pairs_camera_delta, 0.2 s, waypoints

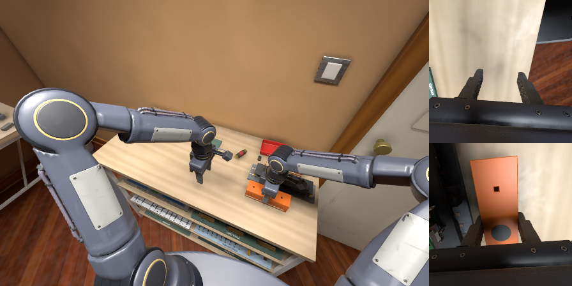R 210 204 701, 0 70 72, -42 65 -63, 52. L -39 119 672, 0 69 72, -42 65 -63, 57. Base. Camera 683, 0 -69 -72

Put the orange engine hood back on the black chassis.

R: position x=+0 y=+0 z=+0 grip=-10 | L: position x=+0 y=+0 z=+0 | base forward=+0 left=+0 turn_left=+0.0
